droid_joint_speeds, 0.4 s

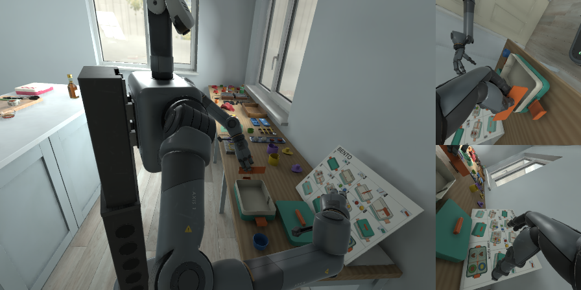R joints -29 51 13 106 -58 31 75, 487 -387 200, 66 0 -75, 53 70 47, 96, tips 17 -13 122, 29 106 123, 6 107 125, -18 107 121. L joints 53 65 -81 108 -75 27 91, 447 37 117, 44 -17 -88, 37 93 1, 0, tips 17 -40 123, 24 -54 125, 6 -53 124, -14 -42 56. Torso joints 708. Base. Camera -87 -640 669, 42 78 -46, 90 -43 8

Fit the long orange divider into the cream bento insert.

[0.00, 0.00, 0.00, 0.01, 0.00, 0.00, 0.00, 0.00, 0.000, 0.000, 0.000, 0.000, 0.000, 0.000, 0.000, 0.000, 0.000, 0.000, 0.000, 0.000, 0.45, -0.59, -0.28, 0.07, -1.21, -0.09, 1.65, 1.00, 0.000, 0.000, 0.000, 0.000, 0.000, 0.000, 0.000, 0.000, 0.000, 0.000, 0.000, 0.000, 0.000, 0.000, 0.000, 0.000]
